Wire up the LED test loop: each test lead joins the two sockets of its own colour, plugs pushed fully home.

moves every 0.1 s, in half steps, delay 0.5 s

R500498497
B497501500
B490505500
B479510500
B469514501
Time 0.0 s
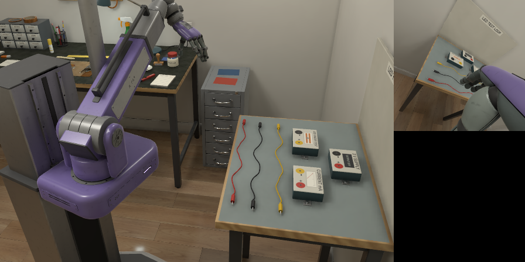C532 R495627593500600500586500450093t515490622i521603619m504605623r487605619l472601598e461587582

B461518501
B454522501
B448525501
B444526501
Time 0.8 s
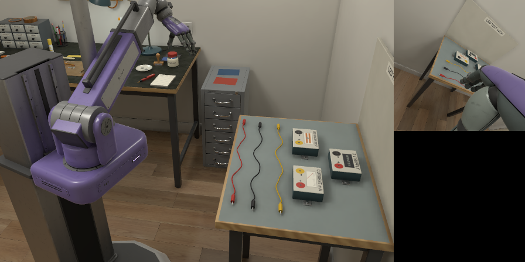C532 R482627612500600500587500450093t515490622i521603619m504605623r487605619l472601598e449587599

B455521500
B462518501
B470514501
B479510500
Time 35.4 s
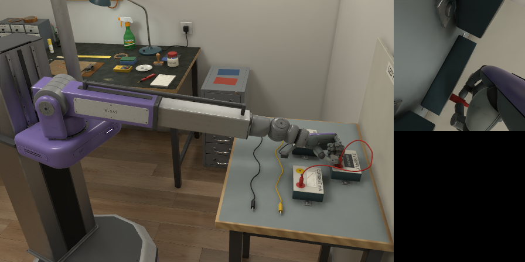C532 R614686493551528419585502553000t516536605i519559603m507532570r492529564l482531556e541664521

R458452554524510505500r499502505l500501507
R448474570534516506500m499503505r500501503l500501506
R439494578544520508500m499501503r500501503l500501502
R435506585548522509500m500501503l500501502
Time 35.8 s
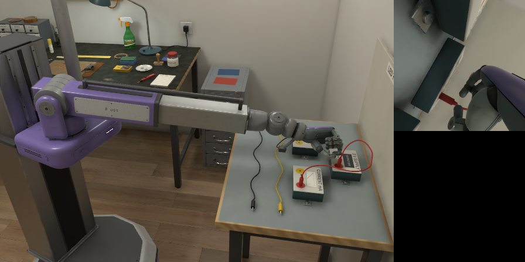C532 R613681496551528419585502553001t516532604i518563604m507532573r492529566l483531558e539658524

R430512586551524509500m500501502l500501502
R432512585551524509500
R432512588552524511500
R433512586551522509500
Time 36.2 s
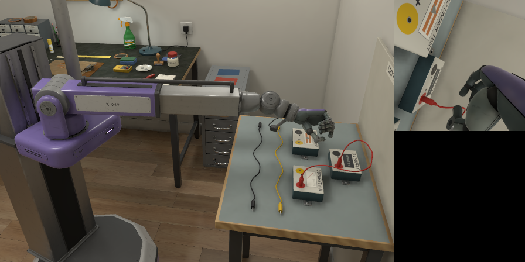C532 R604671507544542421588496547005t517531604i518565605m507535584r491531576l482531568e533646533

R433512584551522509500
R432512585552524511500
R433512586551524512500
R433512586551522509500
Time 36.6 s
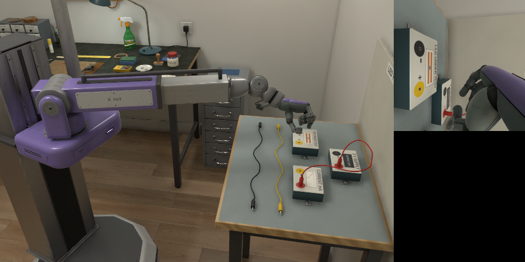C532 R592673524531567432594489532005t517531604i518565605m506536586r491531578l482532570e524639546

R435514582551522509500
R435516582551522509500
R441520577548522509500
R451532561542518509500
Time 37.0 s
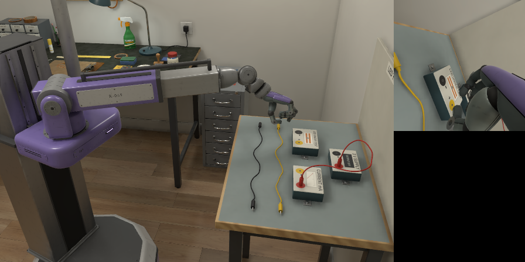C532 R576678545515591461599488509005t517531604i518565605m506536587r491531578l482532570e516635556

R465540542535516508500
R483528522521510505500
hold
hold
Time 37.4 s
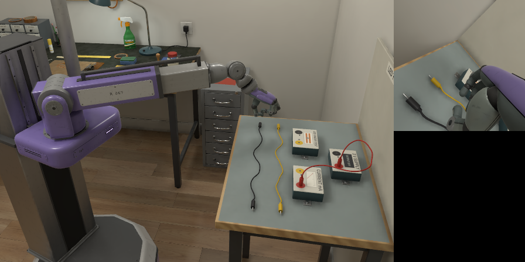C532 R562681564505600493599495490005t517531604i518565605m506536587r491531578l482532570e507634562

hold
hold
hold
hold
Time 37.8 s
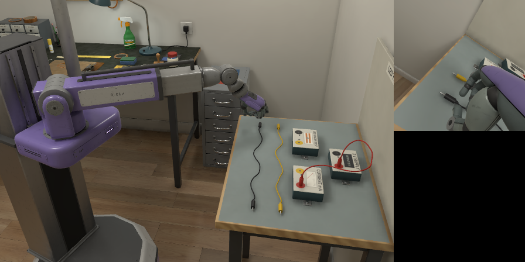C532 R554688575500599517598503479005t517531604i518565605m506536587r491531578l482532570e501638564

R500500497
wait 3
R510512496509498497500
R521528493516498496500
R524536493518498496500
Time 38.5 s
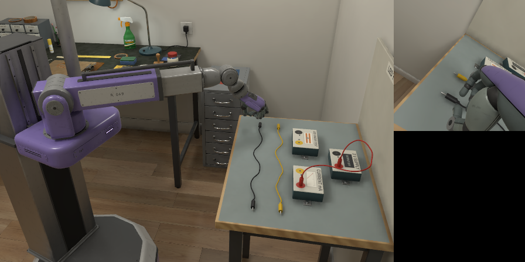C532 R554688575500598517598504479005t517531604i518565605m506536587r491531578l482532570e501639564

R518534496516498496500
R513532496511500497500
R506528497
R501520499
R499514499
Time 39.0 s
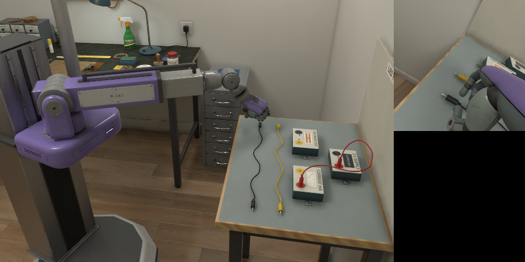C532 R557691575501597523598504480005t517531604i518565605m506536587r491531578l482532570e503642561

hold
hold
hold
R497500500t500504500i500497500
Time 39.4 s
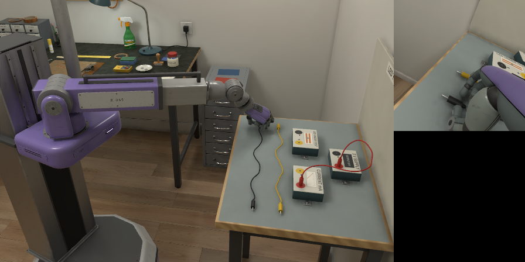C532 R560698574502595531598504481005t517531604i518565605m506536587r491531578l482532570e506649557

R497502500t500505500i500495500
R497506500
R497508500i500496499
R500508500t500502500i501496499
R500508500t500499499i500499499
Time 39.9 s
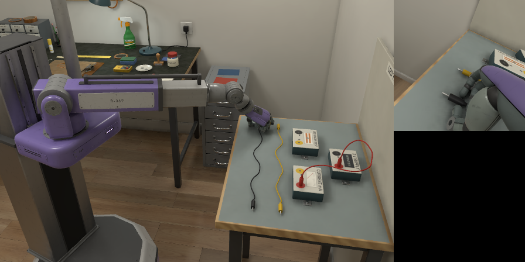C532 R560700574503595531598504480005t517531604i518564605m506536587r491531578l482532570e506650557

Rt500503498i501496498m500499497r500499496l501500498
Rt500507497i501493497m500498496l501499496
Ri501493497m500498496r500499496l502499496
Rt500508497i501491496m500498496r500499496l502499496
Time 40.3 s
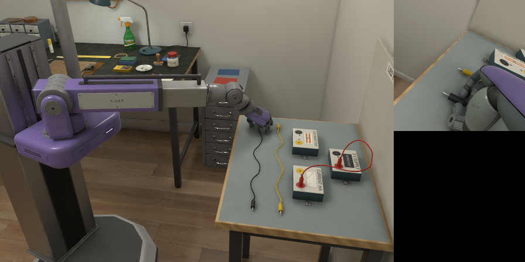C532 R560701574503595531598503480000t518535604i519559604m506536587r491531578l482532570e506651557

R499496499m500498496r500499496l501499496
R497486497i502491496m500499496r500499496l501499496
R497472494m500499496r500499496l501499496
R497462494t500504497i501494497m500499496r500499496l501500497
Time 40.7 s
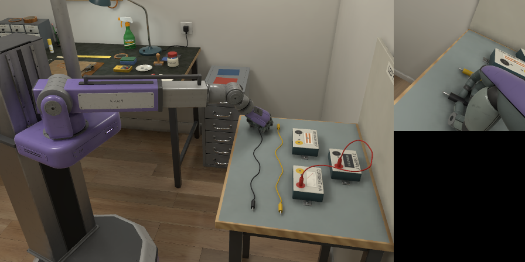C532 R560701574503595531598504480000t518536602i519558602m506535584r492531576l483532567e506651557

R496456493t500502498i500496498m500499496r500499496l500500498
R496456493m501499496r500499496
R497468494m500500496r500500496l500501499
Rm500500497
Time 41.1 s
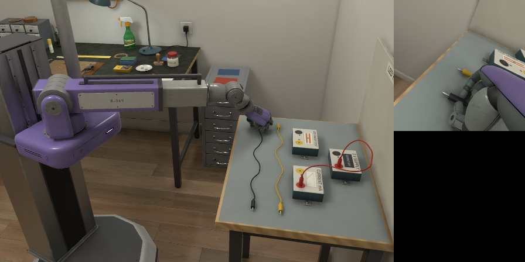C532 R560699574502595531598504480000t518537604i519558604m506533579r492529571l484530562e506650557

hold
hold
R516484488480490494500
R530470477459480486500
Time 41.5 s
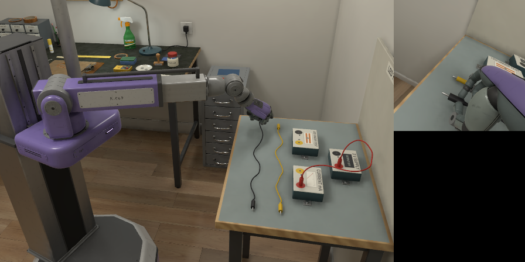C532 R560691573503595530598504480000t518537604i519558604m507532574r492528568l483530559e505644556

R537462472449476485500
R537464472447476485500t500503498i501494497m500500499r500500497
R539464471448476483500t500504497i501493496
R539464471448478483500t500505497
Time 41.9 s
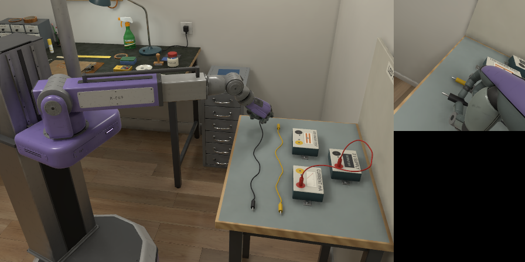C532 R560690572503596529598503481000t518537604i519558604m507532572r492529566l483531557e506642556

R537468472448478483500t501506496i502492495m500500499l501500500
R536472474448476483500t501507495i502491494
R537478472447476485500
R537484472448478483500i501491495
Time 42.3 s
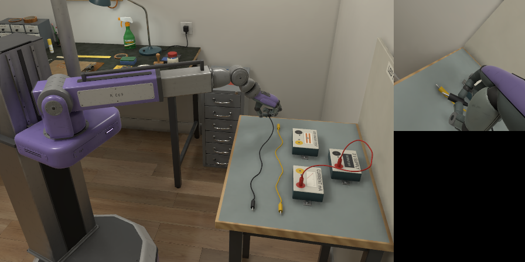C532 R569683566511599495599489500000t518536604i519558604m507532571r492529565l483531557e510637560

R537490472448476483500
R534490472448476483500
R534492472448476483500
R534496472448476483500
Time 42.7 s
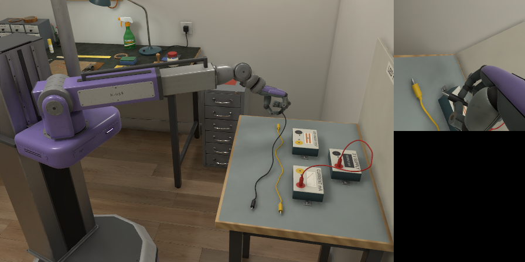C532 R578677559525589462596482522000t518537604i520558603m507532570r492528565l484531557e513636563

R530504477451478483500
R524516482455480485500
R516528488466484491500
R510536490477490494500t500504497i501494497
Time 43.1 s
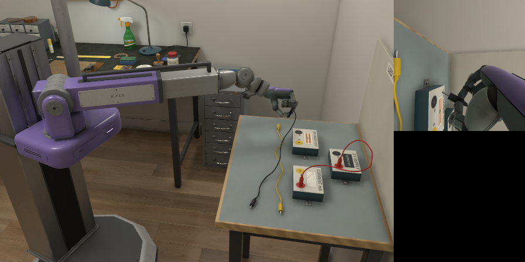C532 R586674552543566438588485545000t518537604i520558603m507532570r492528565l484531557e516641564

R504524493t499502498i500496498
R500508497497498497500l500500501
Rt500502498m500500501
hold
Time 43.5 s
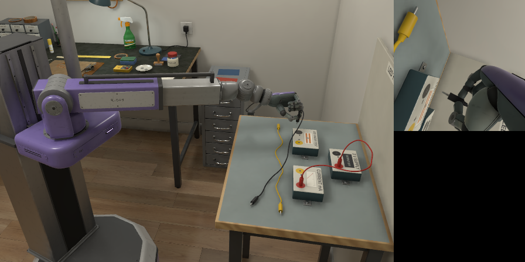C532 R593675548558537428579494561000t518537604i520558603m507532570r492528565l484531557e518651562

hold
R497500497497500503500
R497504497494502503500
R497506497
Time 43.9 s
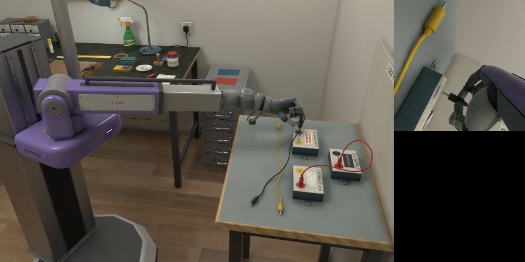C532 R595680547562531428577497564000t518537604i519558604m507532570r492528565l483531557e518658560

R497506500
R496506499
R499506499
R499502499
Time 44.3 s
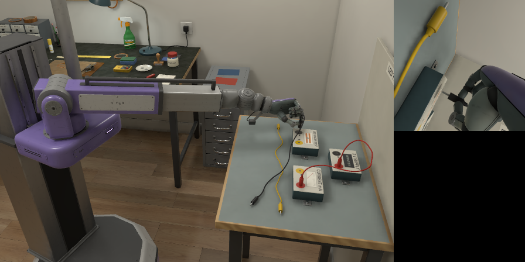C532 R594680546561530427577499564000t518537604i519558604m507532571r492528565l483531557e518658560

hold
hold
hold
R499500499t499503497i501494497m500500501r499501499l501500502
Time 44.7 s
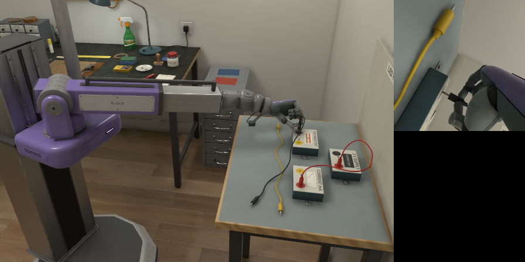C532 R594682546561530426577500564000t518537604i519558604m507532571r492528565l483531557e518660561

R499502499t500507495i502491494m500501502r499501500
R499502499t501510493i503488492m500500501r500501499
R499502499t501511493i503487492m500500499l500500501
R499502499t502514491i503486490
R499504499t503516489i504484489r500500498l501500500
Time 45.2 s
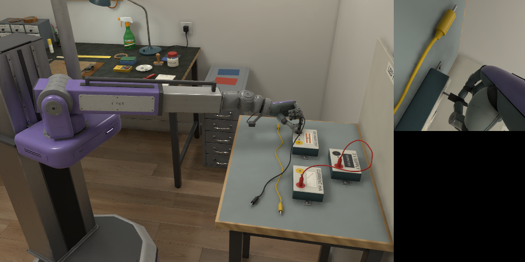C532 R594682546561530426577500564000t518537604i519558604m507532571r492528565l483531557e518660561

R499506499t503519487i504482487m500500499
R499508499t504521484i505481485
R500510497t504523481i505480483r499500498
R500510497i505480484
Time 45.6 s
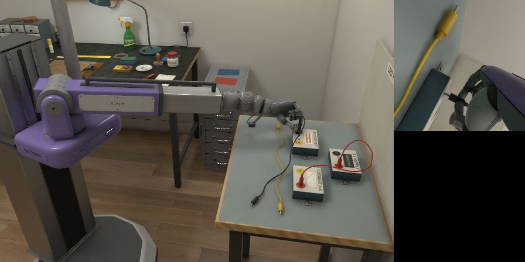C532 R594683546561530426577500564000t517537604i519557603m507532571r492529565l483531558e518661561

R499510499
R500512497
R499516496
R500518494
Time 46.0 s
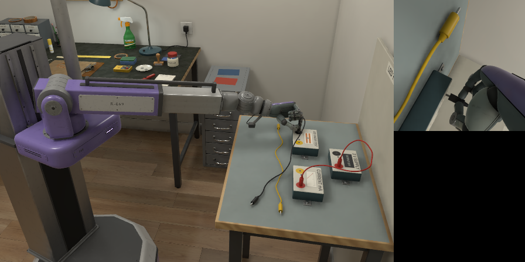C532 R594684547561530426577499564000t517537604i519556602m507532570r493529565l483531557e518661561

R501518496i505479482
R501520496
hold
hold
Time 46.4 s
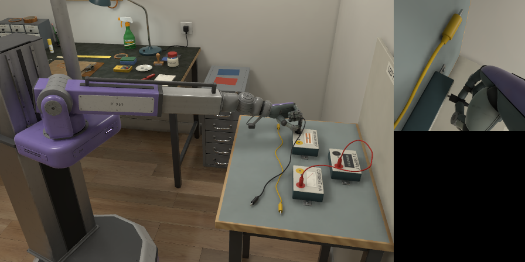C532 R594685547561530427577499564000t516538604i519556603m507532570r492529564l483531557e519662561

R500506494t505519487i504483487r500500499l501500500
R500502494t501507496i501494496l501500500
R500498494t500499500i500501500r499500500l500500501
R501496496r499500500l500500501
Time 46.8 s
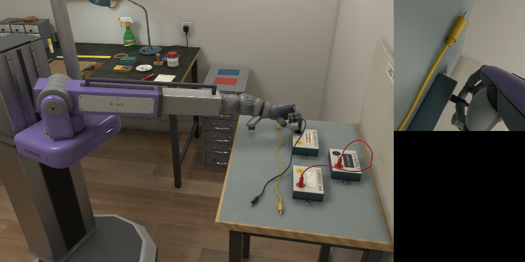C532 R594686547561530427577499564000t515538604i519557603m507532570r492529564l483531557e519664561

Rt500499499r499500500
R499494499t500499499i500501500r500500499l501500500
R490482507t500497500i500503501
R481466518t500494500i499507502m500500504r500500503l501500503
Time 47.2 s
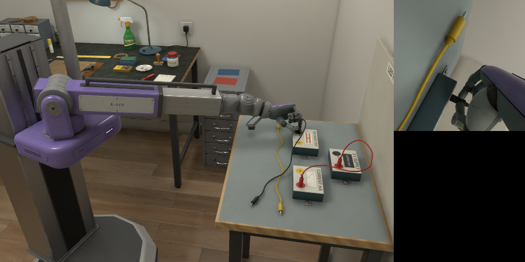C532 R594686547561530427577499564000t515538605i519557603m507532570r492529564l483531557e518663561

R476442524t502495500m500502510r500501506l500501508
R477422525t502498500i499503501m499503512l500501506
R483406519m499503510l501500506
R487404512m500502507r500501503l500501507
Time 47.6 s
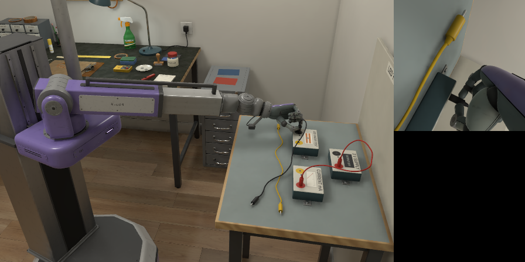C532 R594685547561530426577500564000t515535604i519559603m507532570r492529565l482530557e518663561

R491434505m500501503r499501503
R496472501m500501502r499501503l500502504
Rr499501503
Rr500500502l501501502
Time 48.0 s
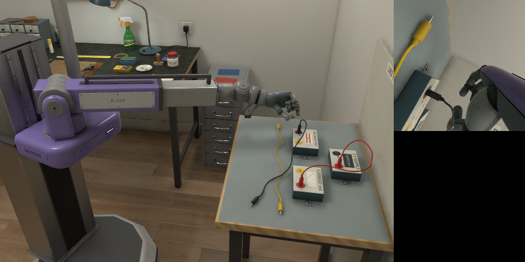C532 R590673551561530426577500564004t517530604i518565605m506534581r492530571l482531563e514654564

Rm500500501
Rr500500501 B504501500
B515505500
B529509500
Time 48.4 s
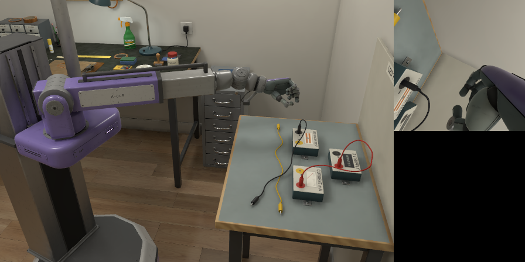C532 R589662553561530426577500564005t517531605i518565605m506536586r491531575l481532569e513643566

B541513500
B547515500
B546514500
B539512500
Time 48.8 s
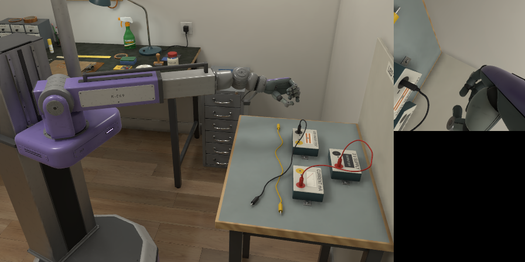C532 R589661553561530426577500564005t517531605i518565605m506536587r491532578l482532570e513643566

B527508500
B512504500
hold
hold
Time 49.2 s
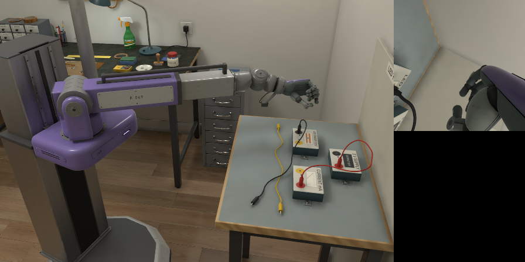C532 R609662549561530426577500564005t517531605i518565605m506536587r491532578l482532570e530643562

hold
hold
hold
hold
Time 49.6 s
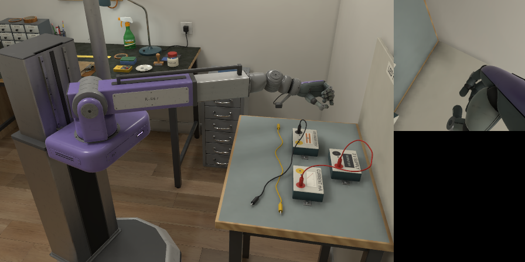C532 R618662546561530426577500564005t517531605i518565605m506536587r491532578l482532570e542642559

R469504468503514500500
R442510437506526500500
R428512419507532499500
R428514419507534499500
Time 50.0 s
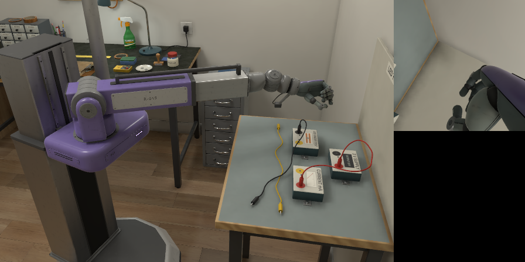C532 R618662546561530426577500564005t517531605i518565605m506536587r491532578l482532570e542643560

R429516421508536500500
R428514422508534500500
R427514421508534500500
R428514419507536499500
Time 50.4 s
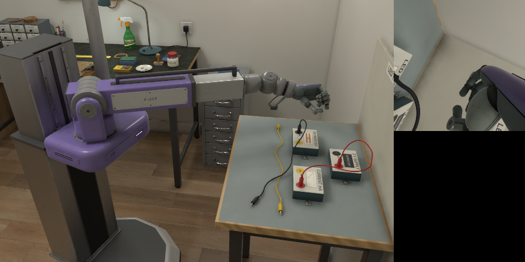C532 R610663538552532421584498554005t517531605i518565605m506536587r491532578l482532570e538643558

R428516419507536499500
R429516421507534502500
R428514419507534502500
R428514419508536500500
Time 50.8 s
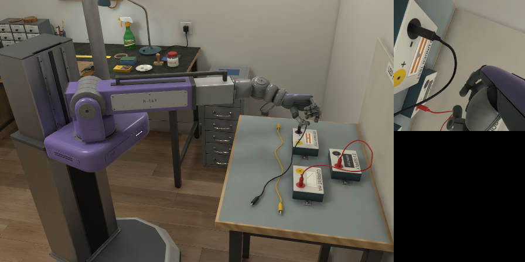C532 R595667522533536413594495533005t517531605i518565605m506536587r491532578l482532570e529645552

R427514418508536500500
R427516421508536500500
R427516421506536500500
R428516419506536500500
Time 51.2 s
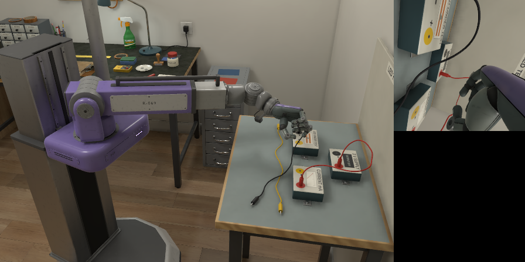C532 R580671505511541410599494510005t517531605i518565605m506536587r491532578l482532570e522647545

R428514419508534500500
R427516418508536500500
R429518421508536500500
R436522428507534502500
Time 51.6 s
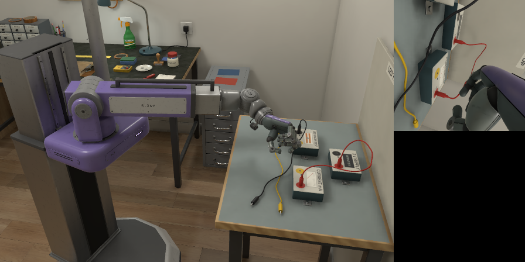C532 R564674489489547412599493484005t517531605i518565605m506536587r491532578l482532570e517647536

R447532442506528500500
R461540460506522500500
R479530478503514500500
hold
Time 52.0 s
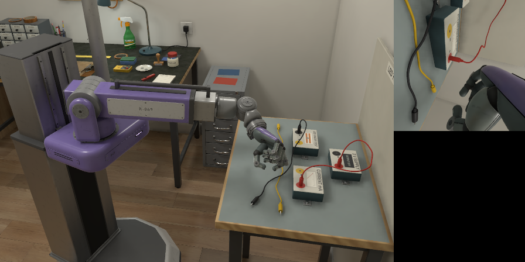C532 R549678473468551420592495460005t517531605i518565605m506536587r491532578l482532570e514648525

R497500497
hold
hold
hold
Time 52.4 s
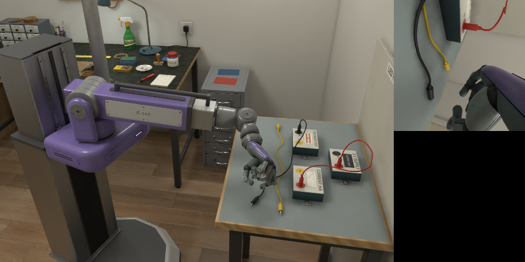C532 R539685462455554429583497444005t517531605i518565605m506536587r491532578l482532570e512652516

R501522501511504492500
R504546504522506485500
R506554503520506486500
R503548503513504490500
R500532500
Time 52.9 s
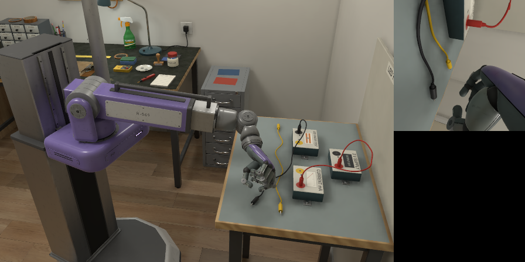C532 R539686462454554430582497443005t517531605i518565605m506536587r491532578l482532570e513653515

R499516499
R499506499
hold
hold
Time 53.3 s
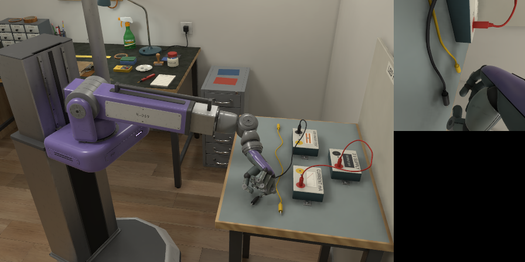C532 R540693463456564437580497440005t517531605i518565605m506536587r491532578l482532570e513656513

R497500500t500502500i500498500
R497502500t500505499i500495499
R499506499
R499508499i501495499
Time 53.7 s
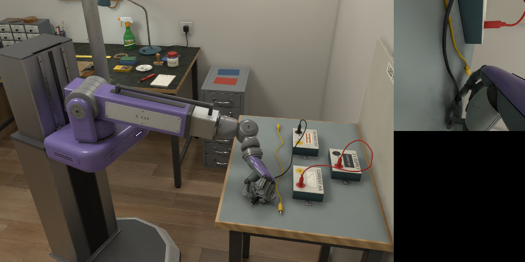C532 R540698463456566439580497440005t517531605i518565605m506536587r491532578l482532570e514659513

R499508499t501502500i501495499
hold
hold
Rt501499500i500499500
Rt501503498i501496498m500500499r500499498l501500499
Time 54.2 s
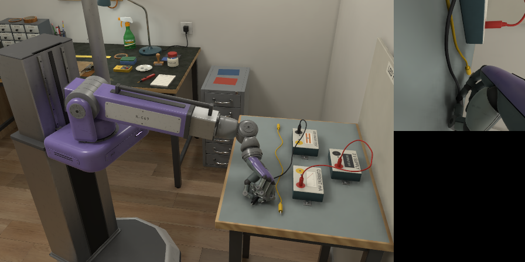C532 R540699463457566439580497440000t517534604i518562604m506536587r491532578l482532570e514659513

Rt502506497i502492496m500498496r500499496l501499496
R499498501t502509496i502490495r500499496l502499496
R500488503t501507497m500498496r500499496l502500496
R501474504t501508496i501491495m500498496r500499496l502500496
R501464504t501506497i501495498m500498496r500499496l501499496
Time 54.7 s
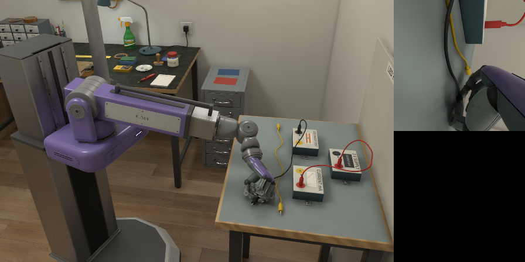C532 R540699463457567439580496440000t517535603i518561604m506536587r491532578l482532570e514660513

R501458504t500504498i500497499m500499496r500499496l501499496
R501456504m500499496r500499496l501500496
R500470503m500499496r500499496
Ri501496498m500499496r500499496l500500498
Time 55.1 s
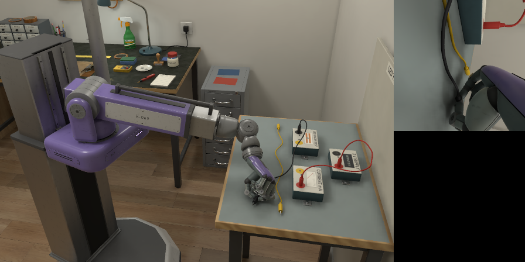C532 R540698464457567439580497440000t517537604i519558603m507534582r492530574l483531565e514659513

hold
Rm500501498r500500497
hold
Rm500501498
